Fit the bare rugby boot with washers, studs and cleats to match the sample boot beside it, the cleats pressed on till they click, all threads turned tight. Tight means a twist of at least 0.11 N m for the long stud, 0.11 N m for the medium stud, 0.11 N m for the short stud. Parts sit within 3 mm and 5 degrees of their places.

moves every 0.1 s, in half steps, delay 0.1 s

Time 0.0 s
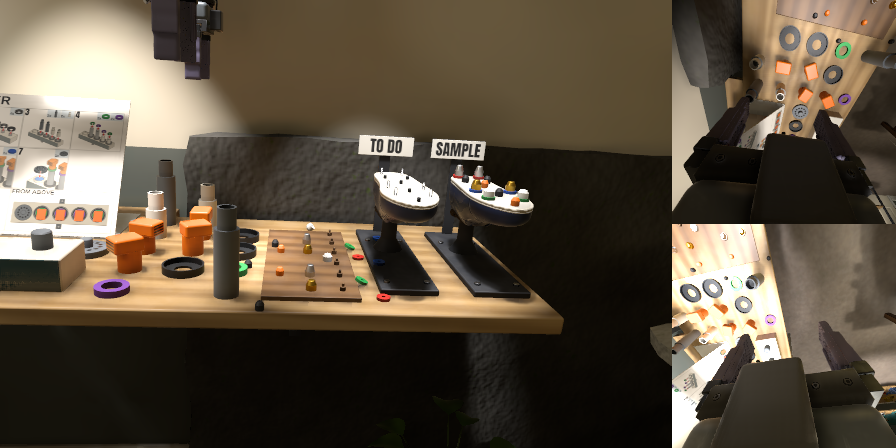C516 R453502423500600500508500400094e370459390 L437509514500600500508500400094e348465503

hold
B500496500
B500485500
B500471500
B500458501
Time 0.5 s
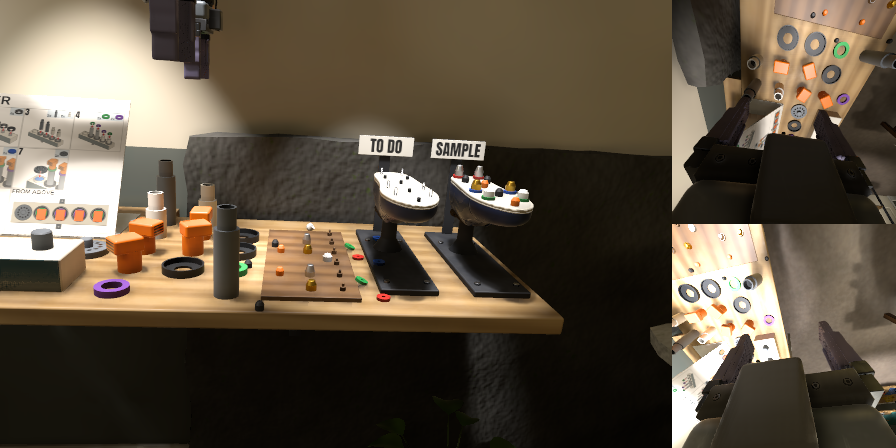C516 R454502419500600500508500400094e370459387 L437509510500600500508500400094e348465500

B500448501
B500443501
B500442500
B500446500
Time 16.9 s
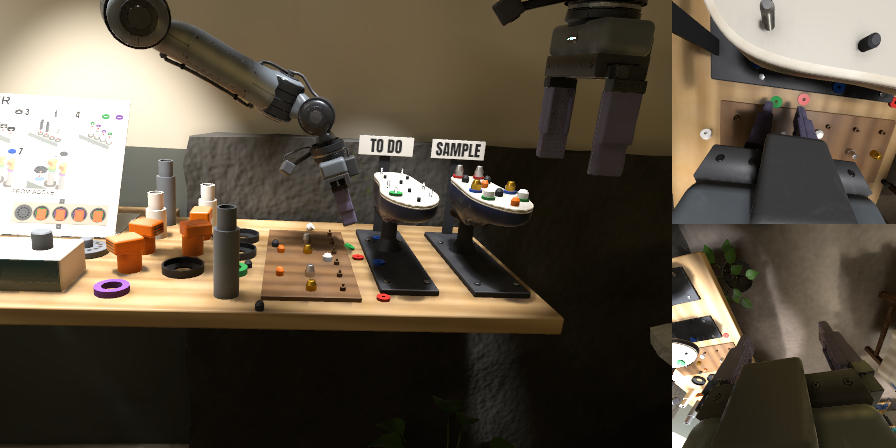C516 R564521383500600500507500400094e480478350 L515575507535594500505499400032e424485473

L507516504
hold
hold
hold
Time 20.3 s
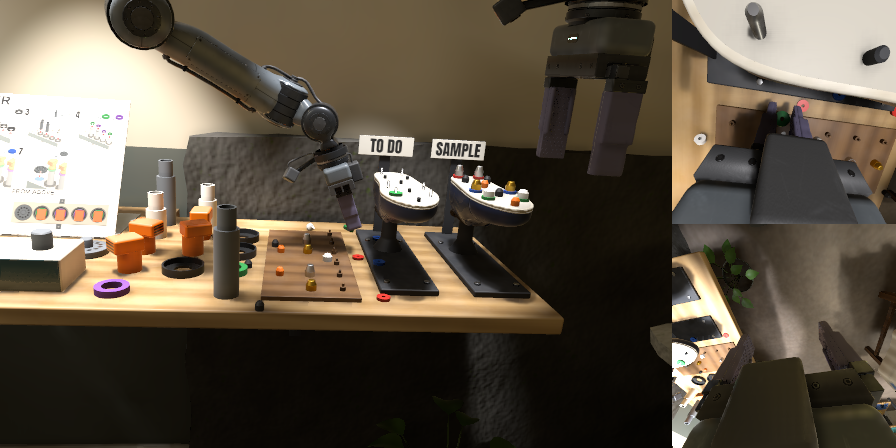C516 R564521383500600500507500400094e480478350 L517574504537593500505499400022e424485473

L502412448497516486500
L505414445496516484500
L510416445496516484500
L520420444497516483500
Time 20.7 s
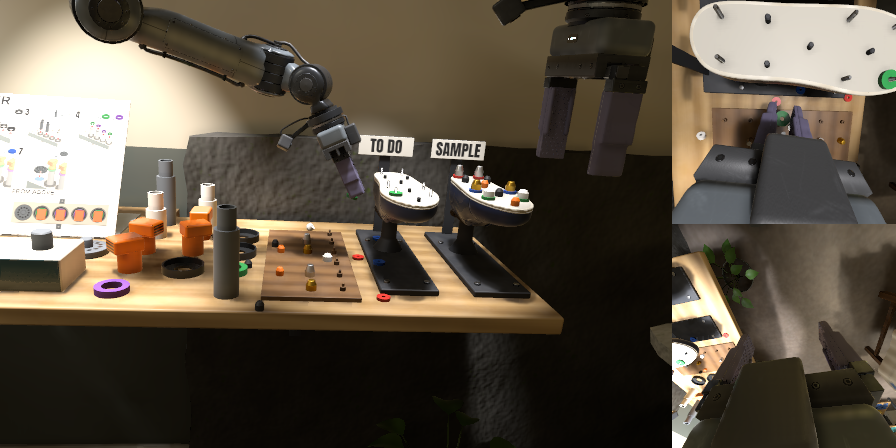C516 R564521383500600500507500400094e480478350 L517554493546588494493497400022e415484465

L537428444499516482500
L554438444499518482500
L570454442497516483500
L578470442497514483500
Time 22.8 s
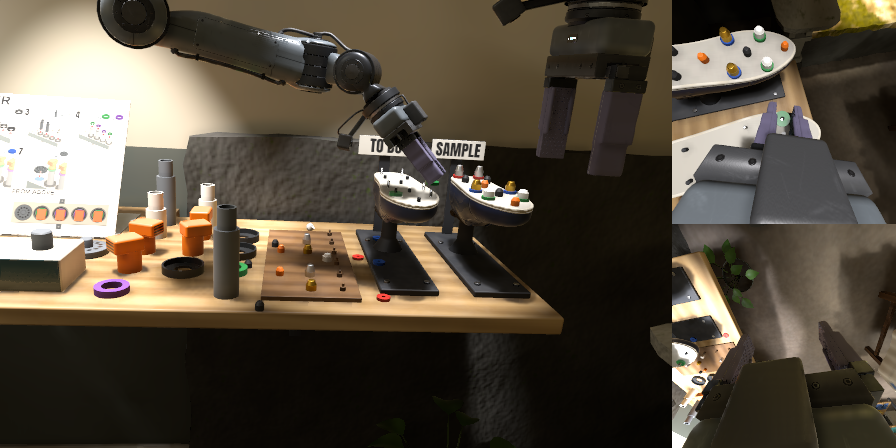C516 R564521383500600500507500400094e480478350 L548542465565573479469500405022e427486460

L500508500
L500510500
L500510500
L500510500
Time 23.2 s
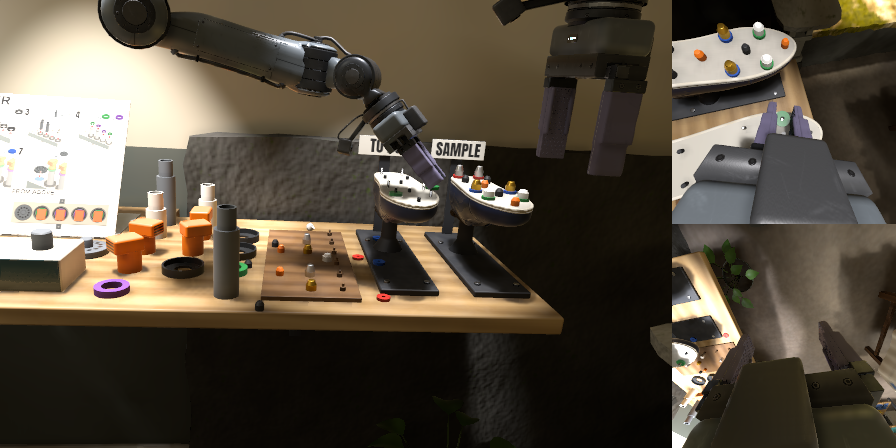C516 R564521383500600500507500400094e480478350 L548544465565573479469500405022e428486460

L500508500
L500508500
L500510500
L500510500
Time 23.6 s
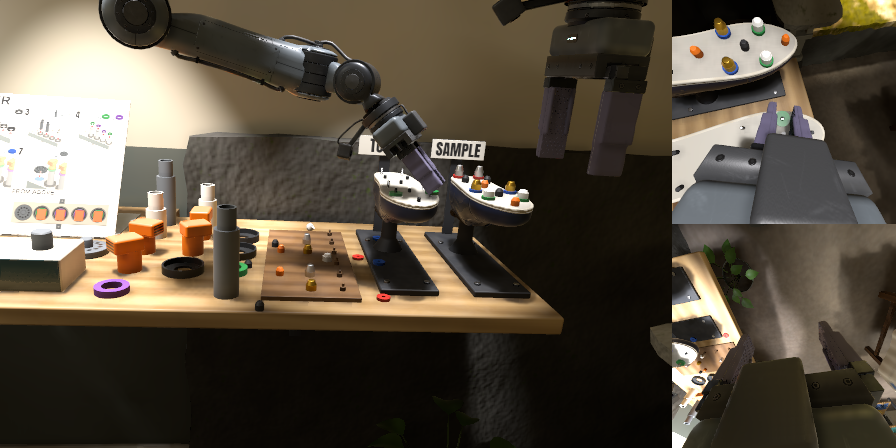C516 R564521383500600500507500400094e480478350 L548546465565573479469500405022e428486460

L500506500
hold
hold
L500500500
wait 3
L500500500500500500510
L500500500500500500507
hold
hold
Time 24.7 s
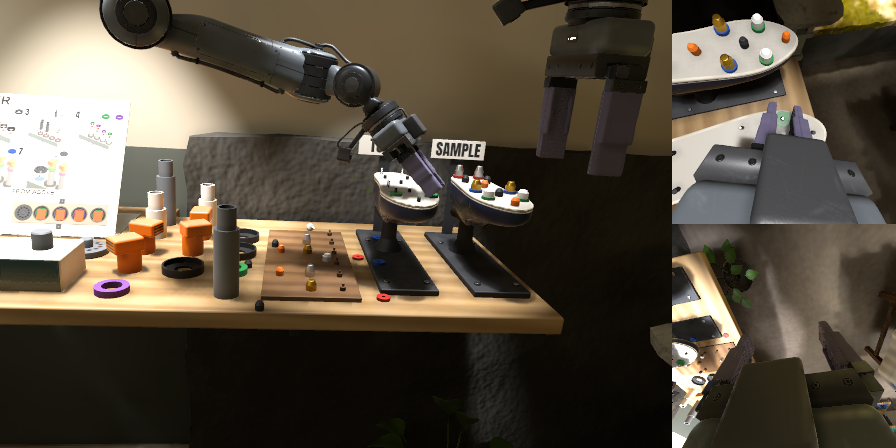C516 R564521383500600500507500400094e480478350 L548547465565573479469500405022e428486461

hold
hold
L500496500
L500486500
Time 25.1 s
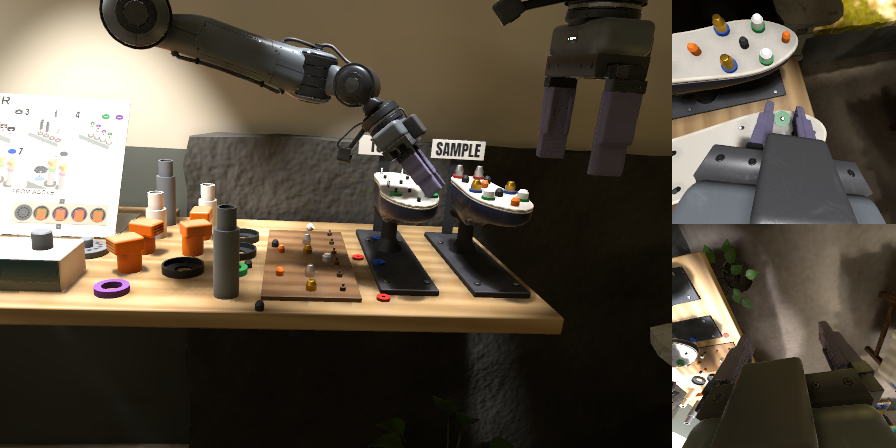C516 R564521383500600500507500400094e480478350 L548547465565573479469500405029e428486461

L497472500497498503500
L494454497493490513500
L489450491490480521503
L479464482489470528500
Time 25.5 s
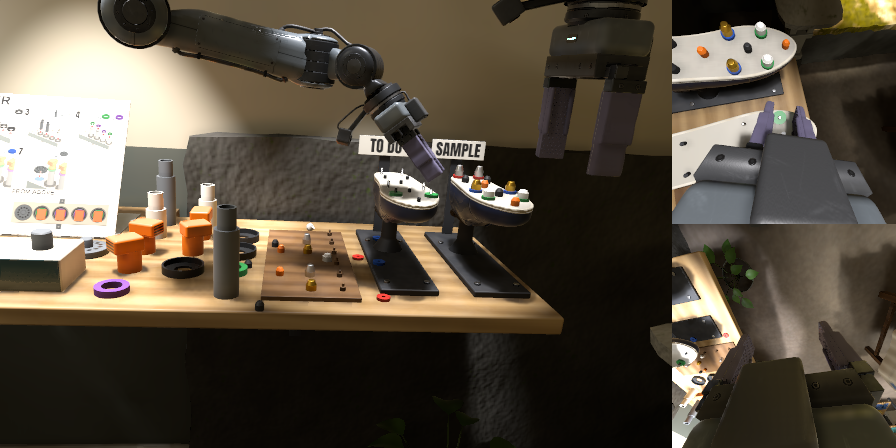C516 R564521383500600500507500400094e480478350 L547539465562576480474495403029e428486459

L469484474489464534500
L468502470489462534500
L469512472490462532500
L469518474493460532500
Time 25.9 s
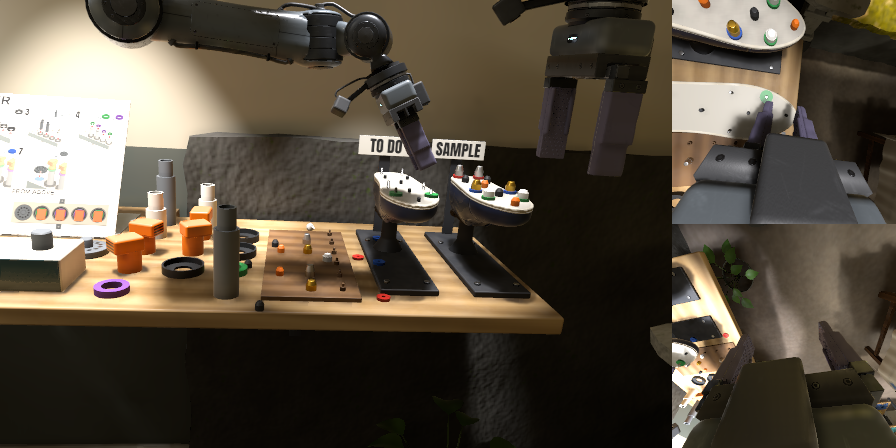C516 R564521383500600500507500400094e480478350 L540537459546588487504484401032e428486451

L469522474496458533500
L469526474497458531500
L469526474498458530500
L469528474501458530500
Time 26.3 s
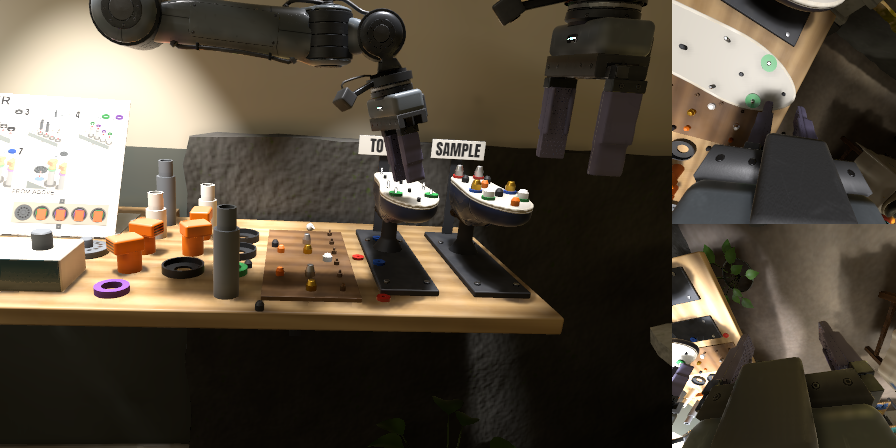C516 R564521383500600500507500400094e480478350 L533542453526597496539486409032e428486456

L466534472504460527500
L465546467504466521500
L468562467504476516500
L479580476503488508500
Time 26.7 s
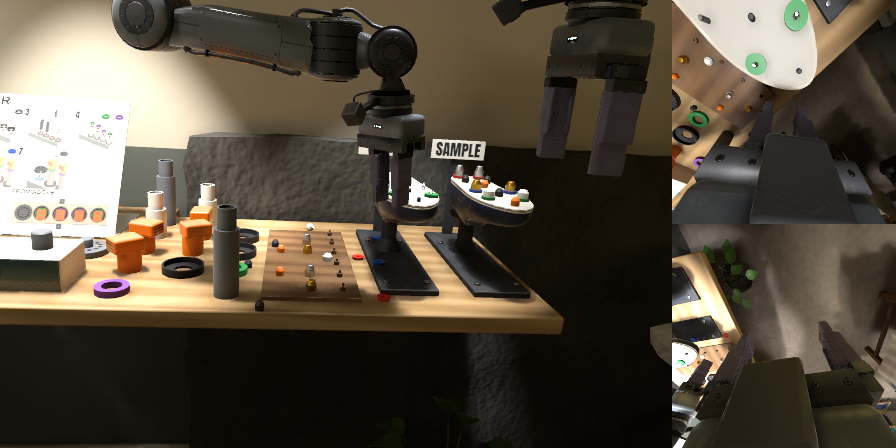C516 R564521383500600500507500400094e480478350 L526551447508600503565498424032e433487463

L490590490
L501590501
L508584509
L508570509
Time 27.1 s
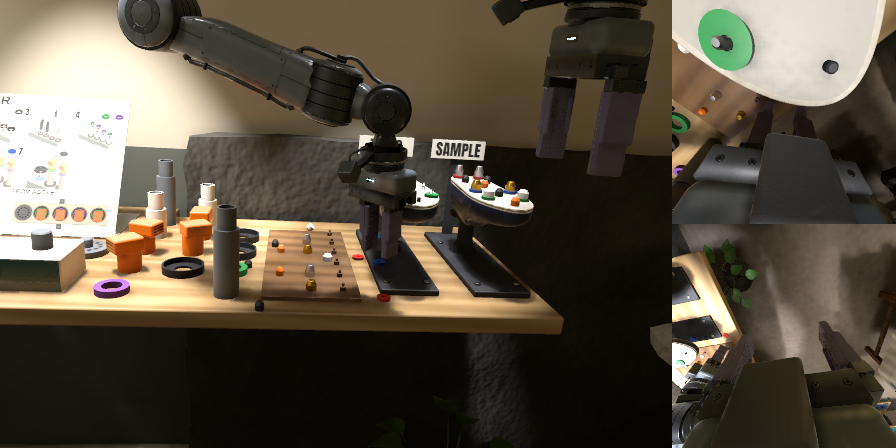C516 R564521383500600500507500400094e480478350 L524571445505600505567500426032e437487460

L506552506
L503534503
L503518500
L500506500
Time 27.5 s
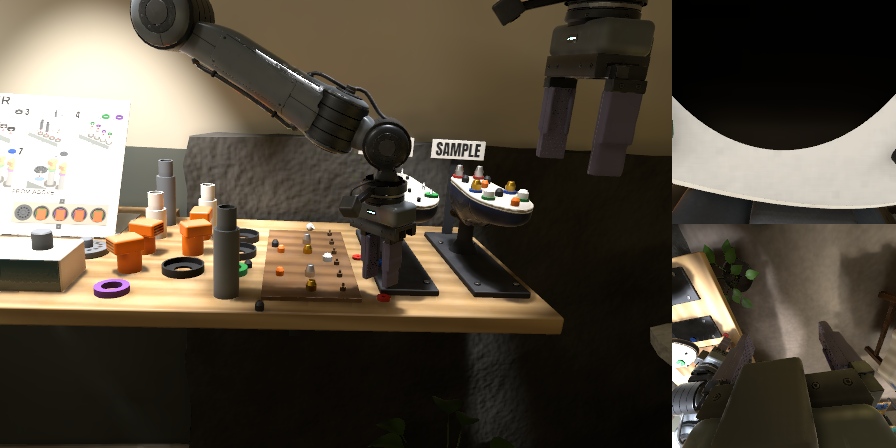C516 R564521383500600500507500400094e480478350 L525581446505600504567500426032e442486457

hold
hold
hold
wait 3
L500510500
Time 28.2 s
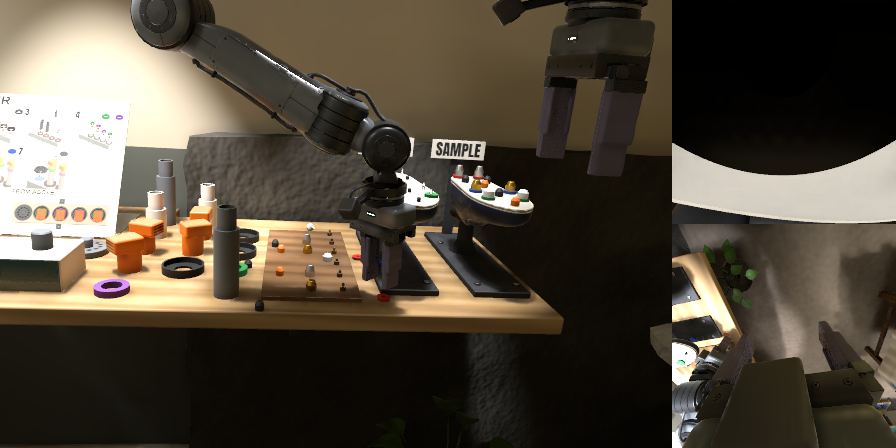C516 R564521383500600500507500400094e480478350 L525582446505600504567500426032e443486457

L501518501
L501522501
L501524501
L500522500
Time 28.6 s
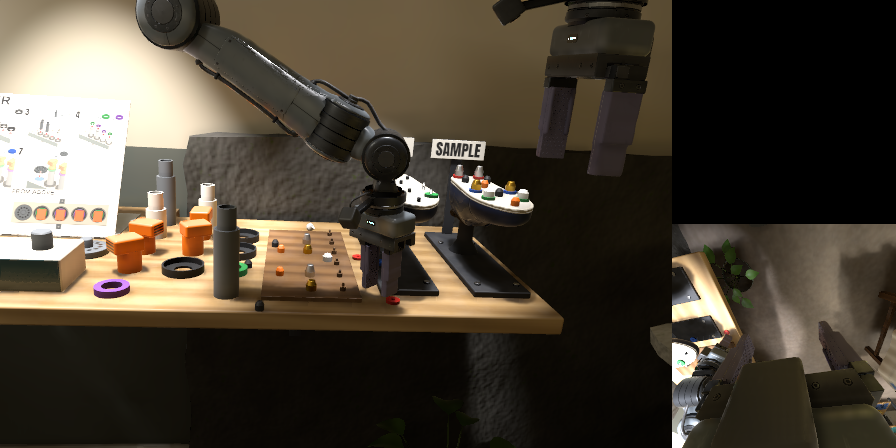C516 R564521383500600500507500400094e480478350 L526586447505600505567500426032e445486457

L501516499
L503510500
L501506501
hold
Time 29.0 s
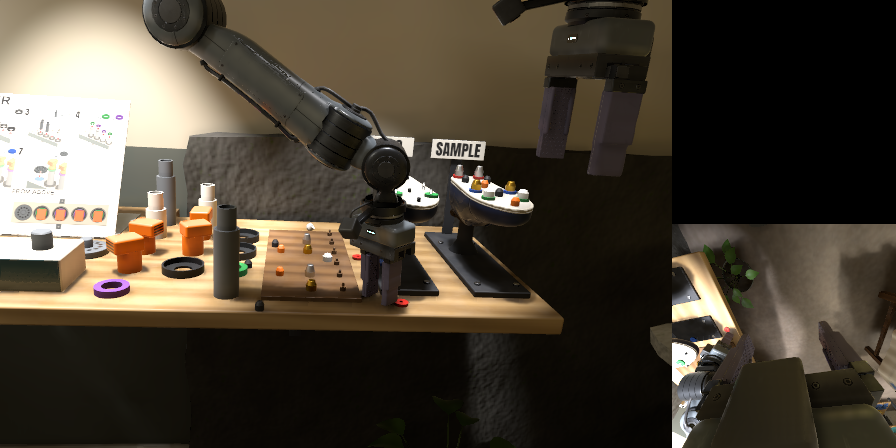C516 R564521383500600500507500400094e480478350 L526589447505600504567500426032e447486456

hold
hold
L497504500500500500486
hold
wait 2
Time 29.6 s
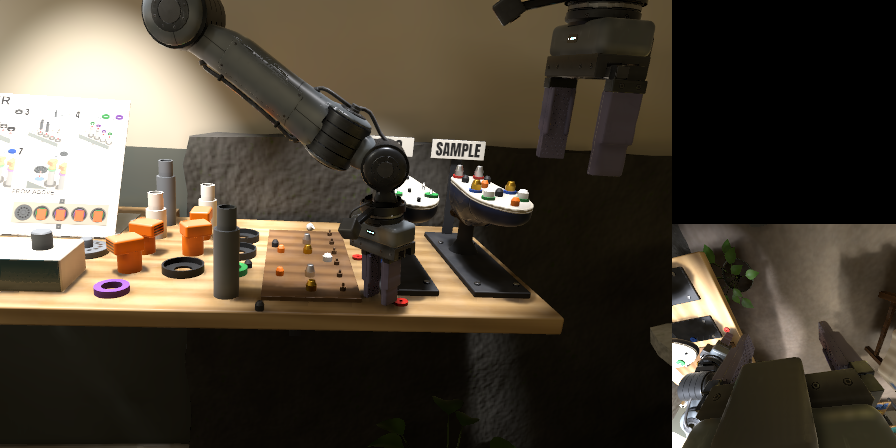C516 R564521383500600500507500400094e480478350 L526589446506600504567499426021e447486456

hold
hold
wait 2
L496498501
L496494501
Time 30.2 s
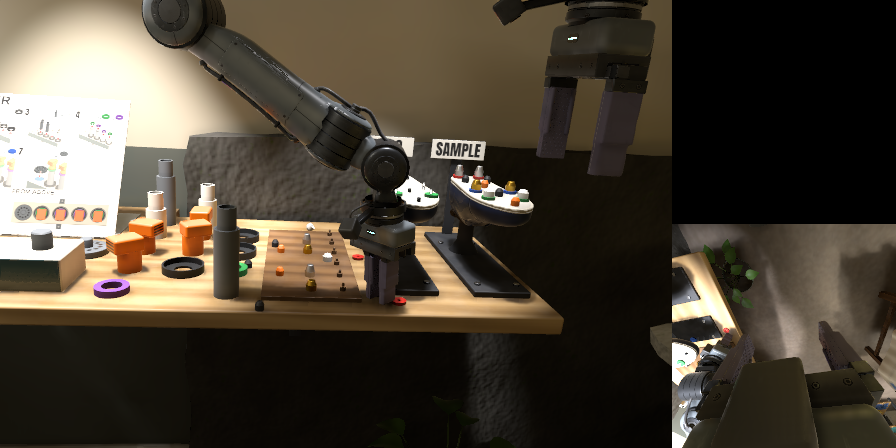C516 R564521383500600500507500400094e480478350 L526589446506600504567499426018e447486456

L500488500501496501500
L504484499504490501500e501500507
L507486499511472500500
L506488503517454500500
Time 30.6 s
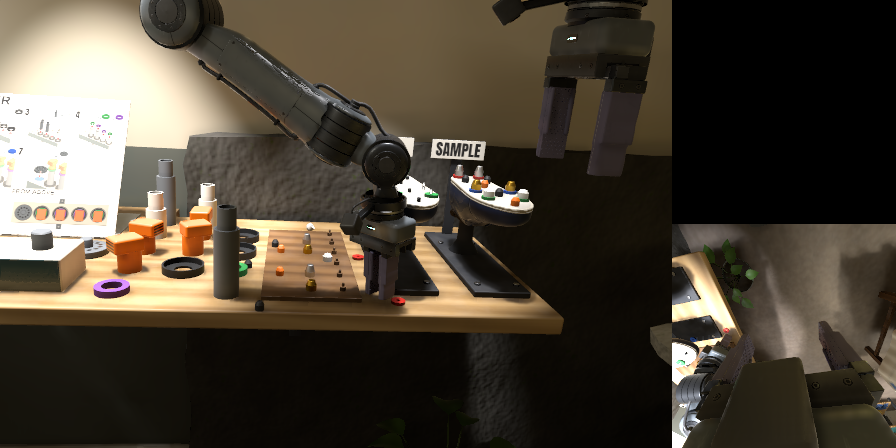C516 R564521383500600500507500400094e480478350 L526586446505600506570501428018e446486457

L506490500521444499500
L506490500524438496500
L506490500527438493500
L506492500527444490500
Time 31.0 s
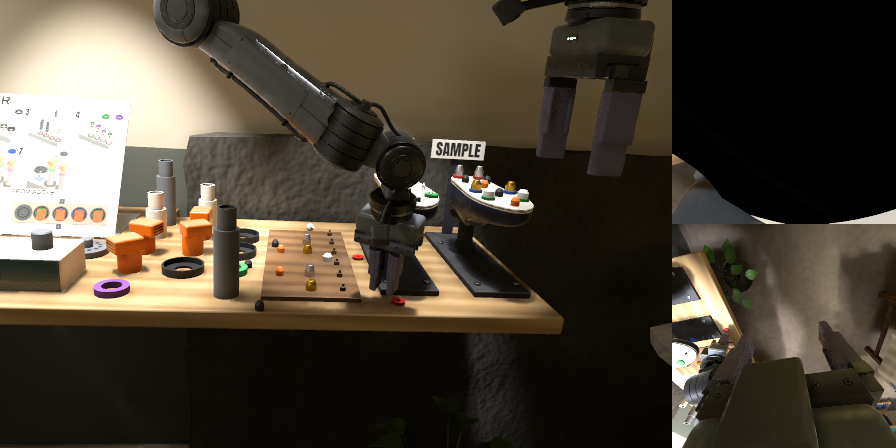C516 R564521383500600500507500400094e480478350 L527584447501597522593508463018e453485452

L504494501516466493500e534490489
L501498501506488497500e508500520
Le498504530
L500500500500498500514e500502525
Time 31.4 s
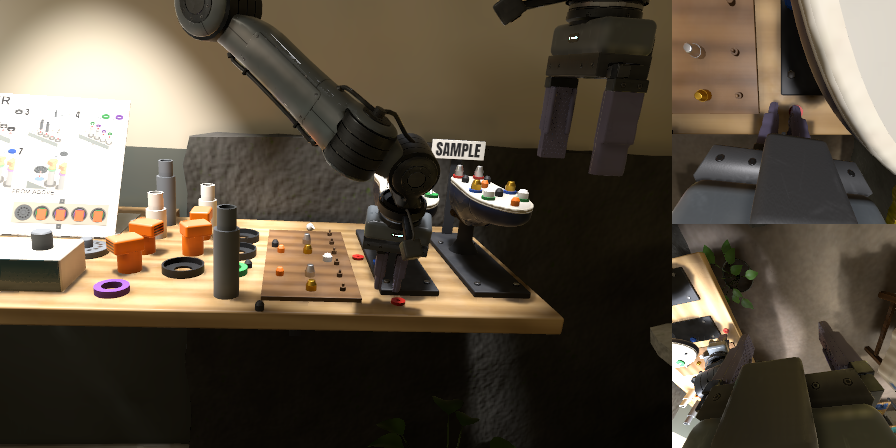C516 R564521383500600500507500400094e480478350 L528583447498594534599505491018e461482450

L504494496507482496500e517494500
L510490496516468490500
L521486487513476493500e538486476
L526486486e531488486
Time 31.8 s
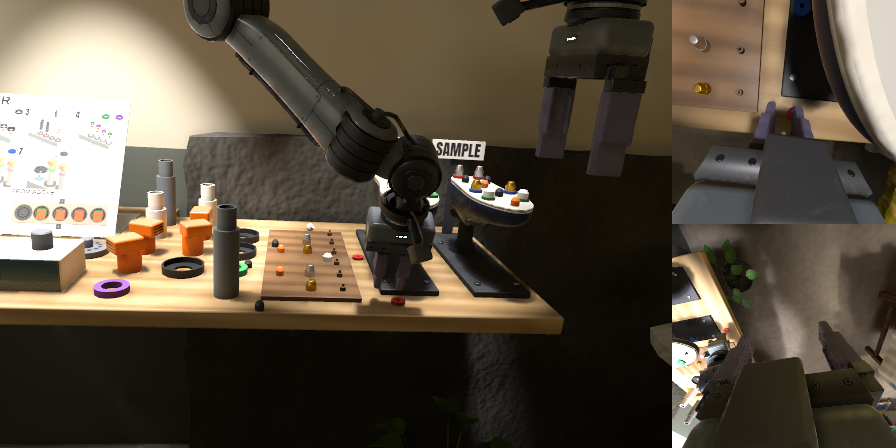C516 R564521383500600500507500400094e480478350 L529582447497592540600502504031e464481450

L520496494
L508506500
L501508501
hold
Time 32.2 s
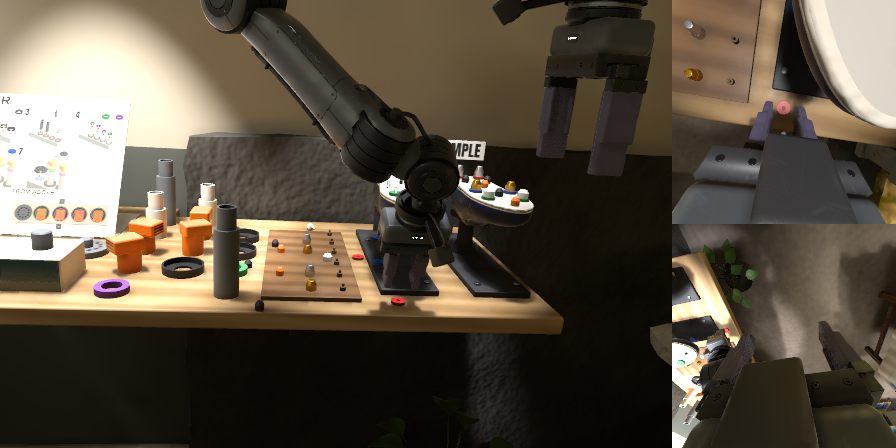C516 R564521383500600500507500400094e480478350 L533581445496591542600501508032e470479447

hold
hold
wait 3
L501508504
L501516507499500499500
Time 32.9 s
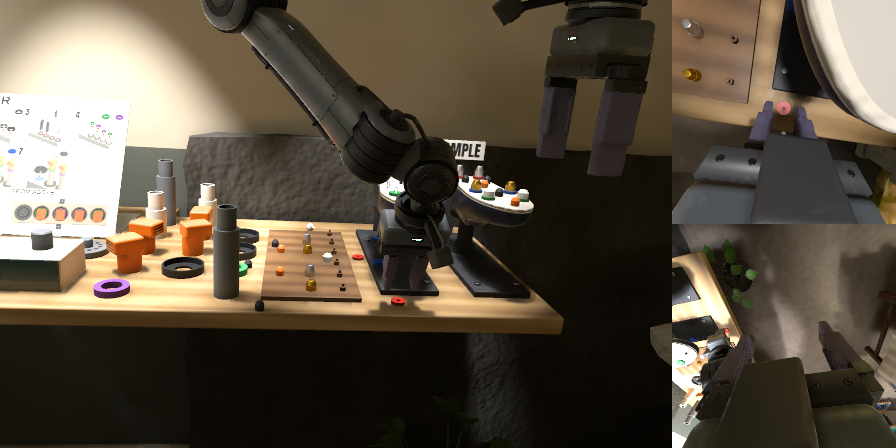C516 R564521383500600500507500400094e480478350 L533581445496591542600501508032e470479447

L501520510
L500520511
L500518508
L500514506
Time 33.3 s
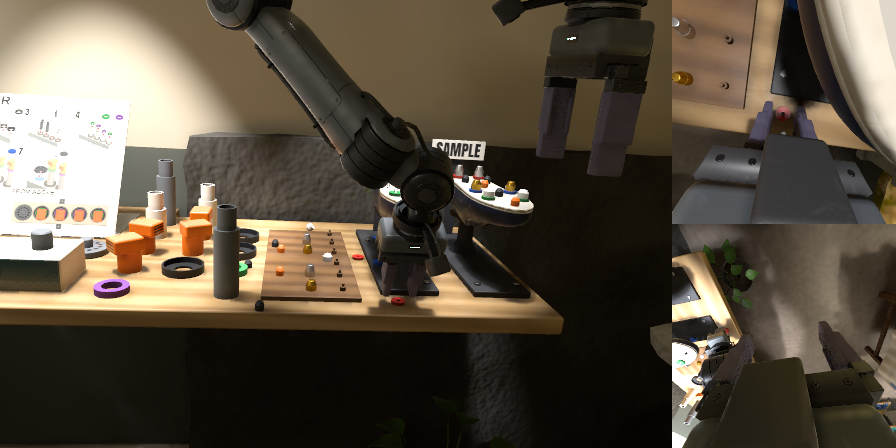C516 R564521383500600500507500400094e480478350 L533585447496591541600500508032e472478446

L500510503
L501504501
L500502500
L499502501500500500486
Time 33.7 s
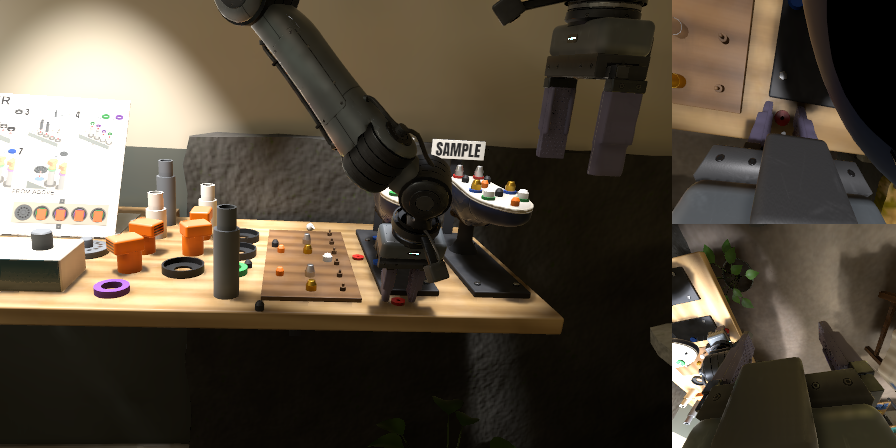C516 R564521383500600500507500400094e480478350 L533588448496591541600500508032e474476445

L500500500
hold
hold
hold
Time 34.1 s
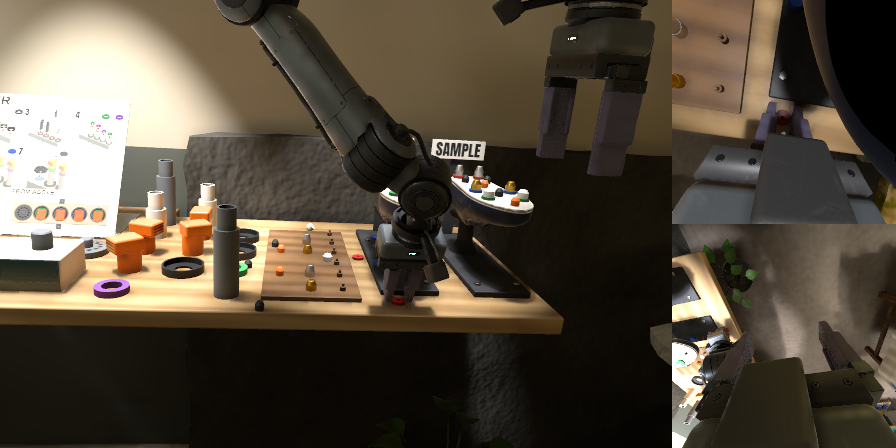C516 R564521383500600500507500400094e480478350 L533588448496591541600500508022e474476445

hold
L499486496500500500495
L499470490
L485452482500506500500
L472434474499514501500
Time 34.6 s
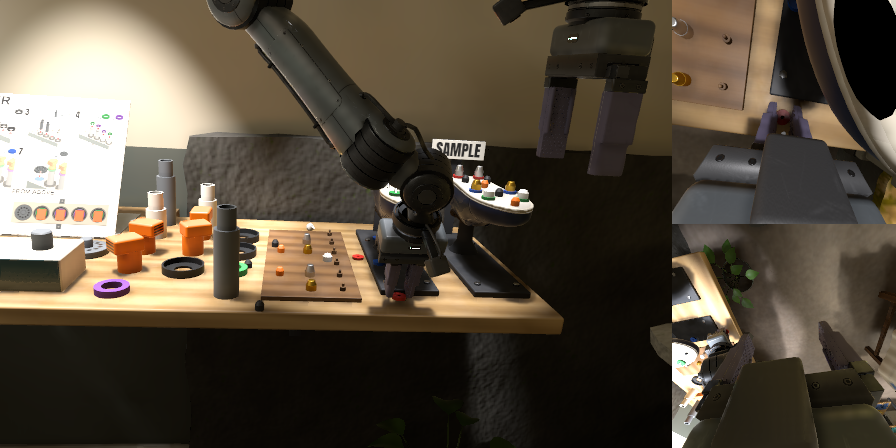C516 R564521383500600500507500400094e480478350 L533584447497591541600500508021e471478446

L469422477496520501500
L482416487496524501500
L494408497494528503500
L501400504494532503500
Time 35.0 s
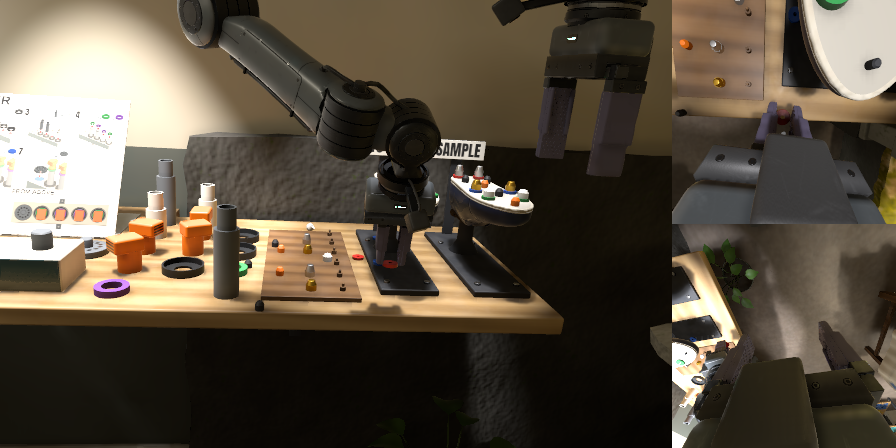C516 R564521383500600500507500400094e480478350 L528568442502592538600500493021e458484460

L500404525496536501500
L498414547497538503500
R499500501 L497426559497536503500
L500438562497534500500
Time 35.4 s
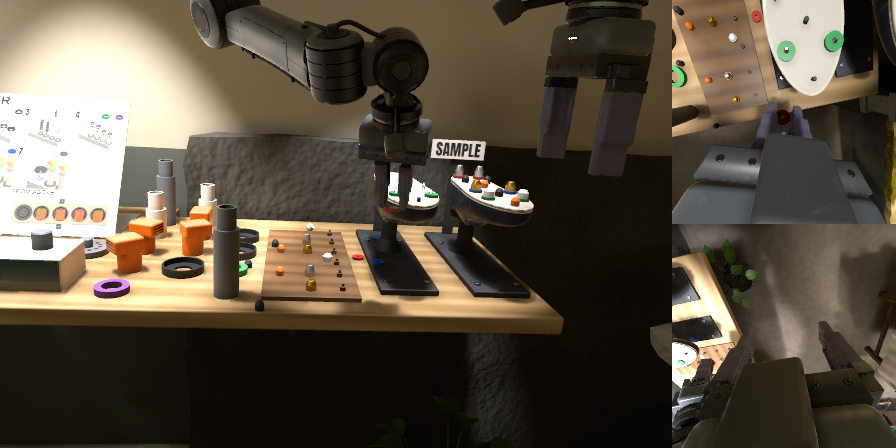C516 R564521383500600500507500400094e480478350 L528547447511594533594501467021e457481481

L508458571499534499500
L517474582499536499500
L522484591500538497500
L524492598501538496500
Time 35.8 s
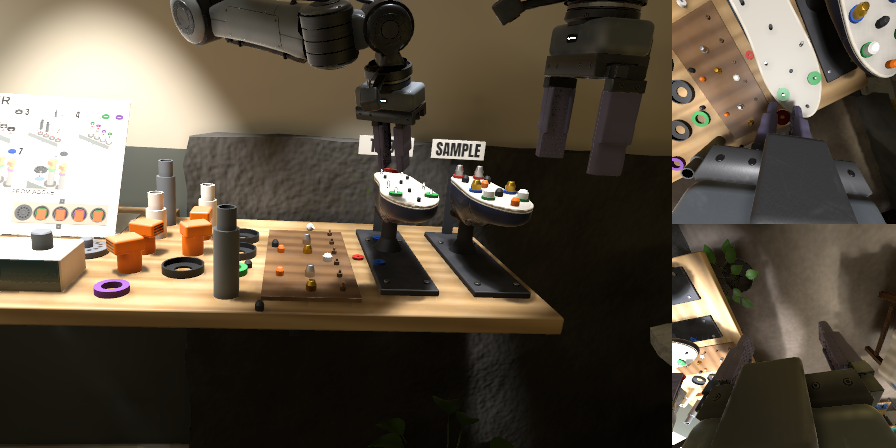C516 R564521383500600500507500400094e480478350 L529537462519595526582500443021e444481490

L526498603503540494500
L526500603503538494500
L526500603506536494500
L526502603506534494500
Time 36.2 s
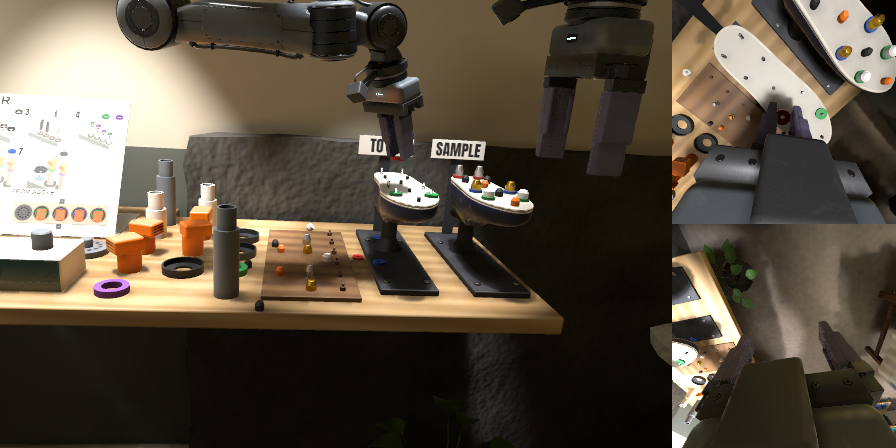C516 R564521383500600500507500400094e480478350 L535535485528594520562498421021e430486472

L525504602506532494500
L522510593504528496500
L519518574503522494500
L515524552501516496500
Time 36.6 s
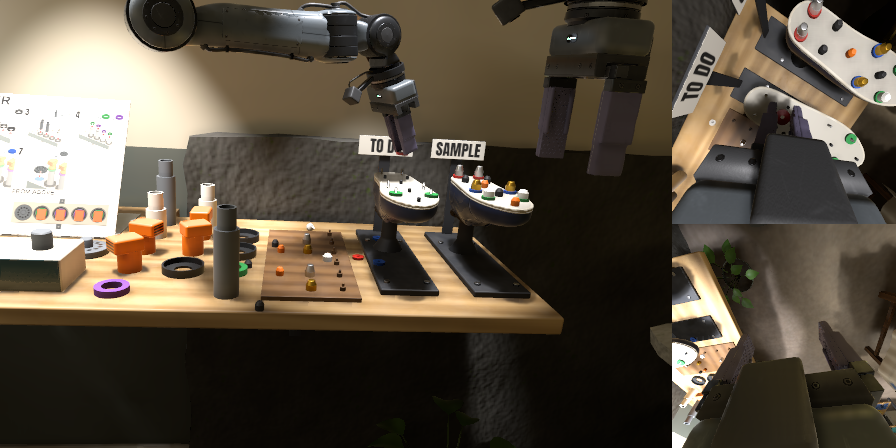C516 R564521383500600500507500400094e480478350 L540537507536592515540499409021e438487459

L507524527501508499500
L503518508501504499500
L500512500
hold
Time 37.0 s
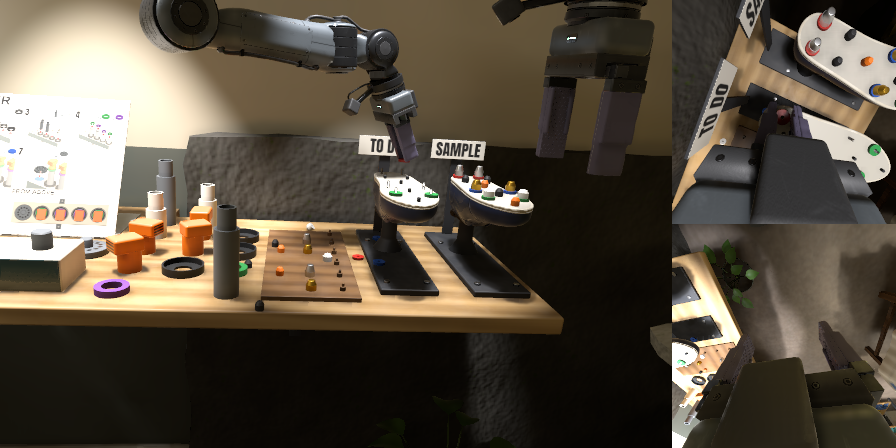C516 R564521383500600500507500400094e480478350 L542541514539591513533500405021e444486459

hold
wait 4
L500502500
L500506500501500501500
L500508500
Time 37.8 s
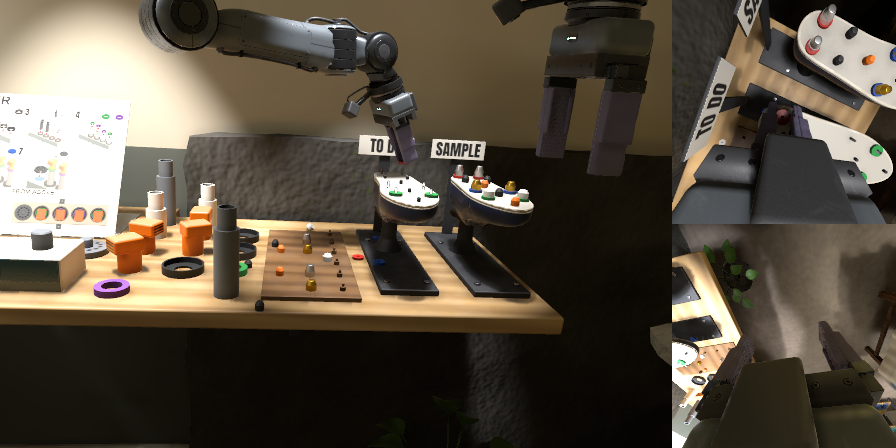C516 R564521383500600500507500400094e480478350 L542542514539591513533499405021e444486459

L499508499
L499508499
L500510500
L501510501
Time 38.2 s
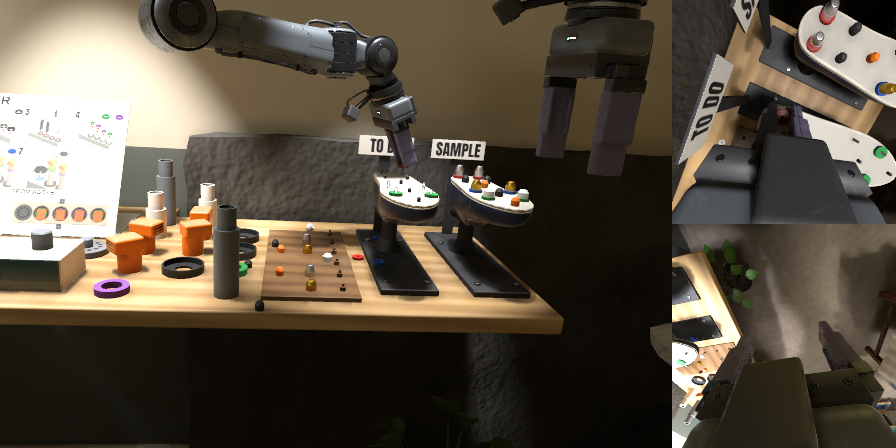C516 R564521383500600500507500400094e480478350 L542544514539591514533500405021e443486460

L500508500
L500508500
L500508500
L500508500
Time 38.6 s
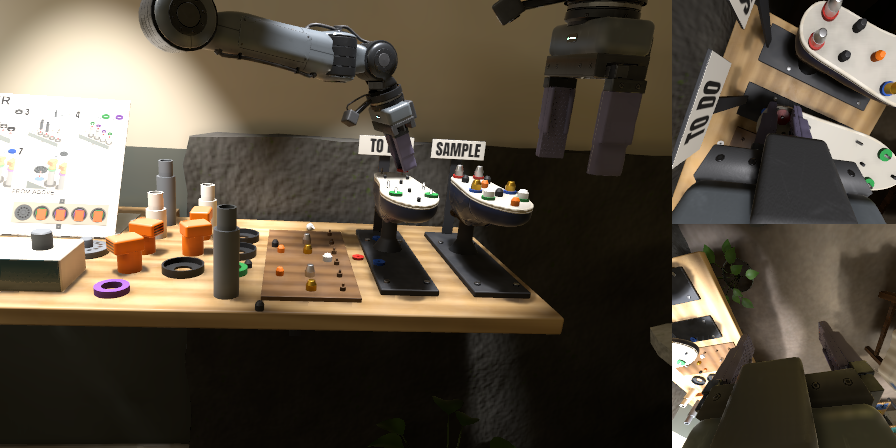C516 R564521383500600500507500400094e480478350 L542546514539591514533500405021e443486461

L500508500
L500508500
hold
hold
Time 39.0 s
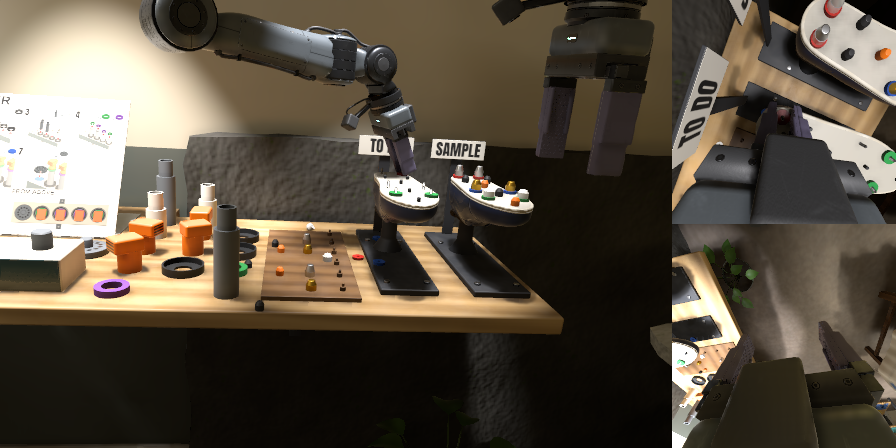C516 R564521383500600500507500400094e480478350 L542548514539591514533500405021e443486461

L500502500500500500510
L500502500500500500508
hold
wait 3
L500496500
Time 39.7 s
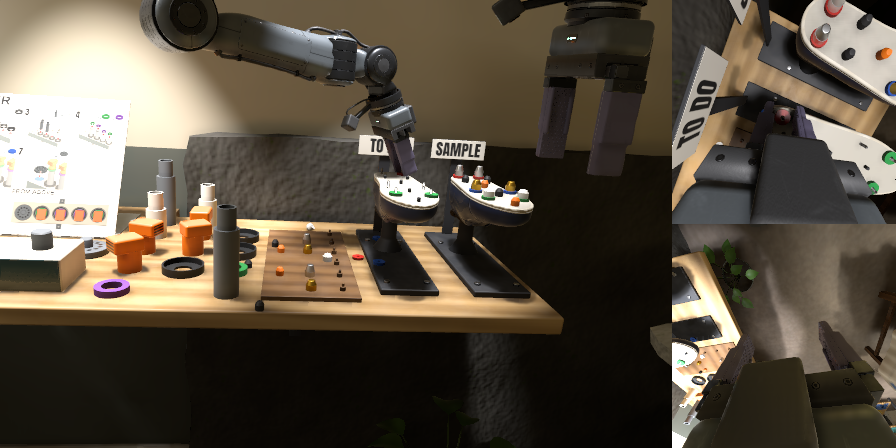C516 R564521383500600500507500400094e480478350 L542548514539591514533500405029e443486461

L500486500
L494476497
L475468491
L453468484500504497500
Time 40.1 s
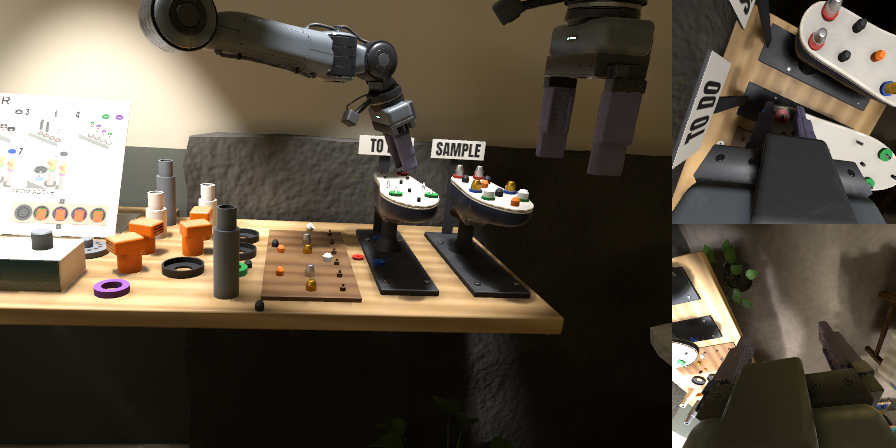C516 R564521383500600500507500400094e480478350 L542545514539591514532500405029e443487460

L432482474500508492500e447496440
L421498471501508487503e440492430
L424520469503510486500e427490454
L437540467501512484500e414488493
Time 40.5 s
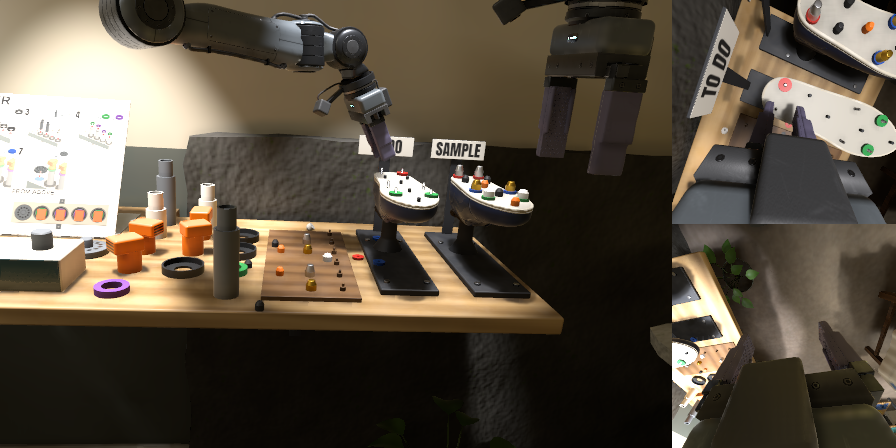C516 R564521383500600500507500400094e480478350 L528541509545589512528499404029e432486448

L451560470501512484500e425488504
L462576470503514483500e451490498
L478586469503514483500
L485588473503512483500
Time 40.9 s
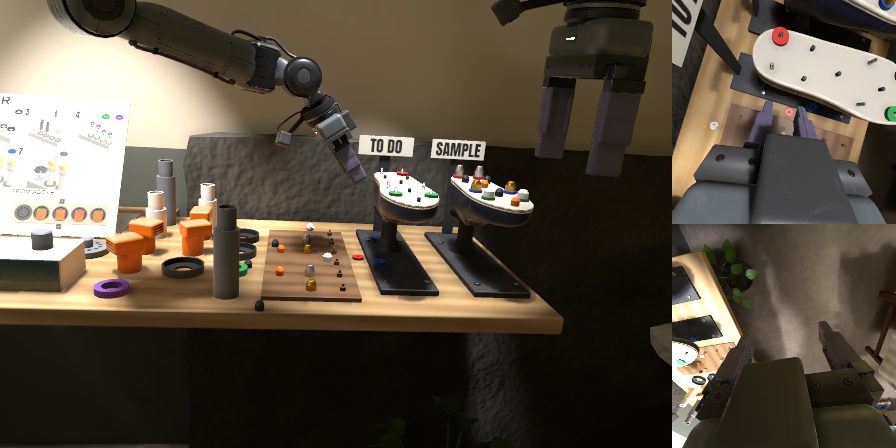C516 R564521383500600500507500400094e480478350 L516553502556582509519498402032e416483447

L492586477504510484500
L494582480504508487500
L504570484503506489500
L510554490501504493500
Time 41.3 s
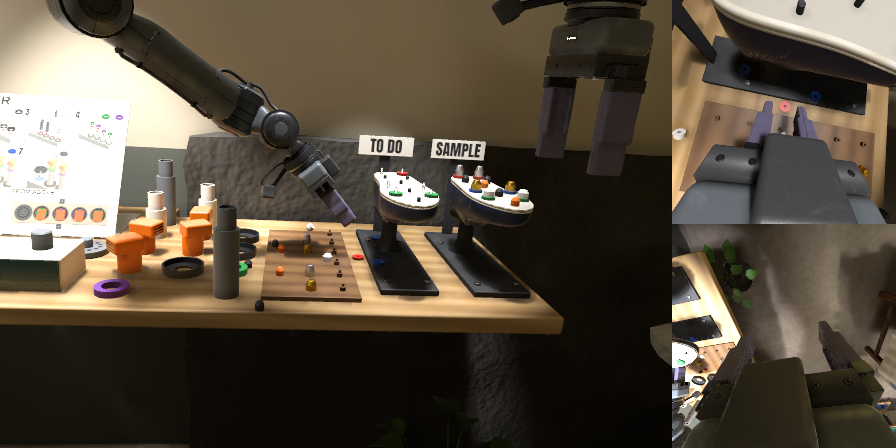C516 R564521383500600500507500400094e480478350 L514573497566575506510499401032e416484450

L514534497
L511518500500502500500
L507508501
hold
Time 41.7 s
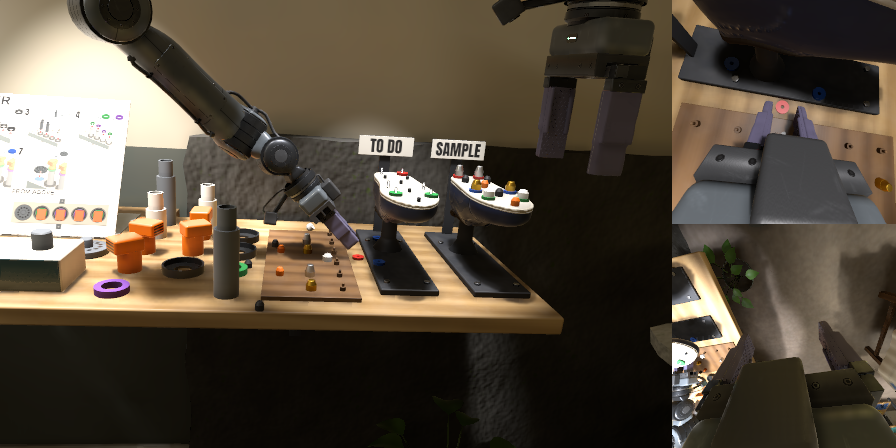C516 R564521383500600500507500400094e480478350 L516581495569573505508499400032e421485454

hold
hold
hold
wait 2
L506506500
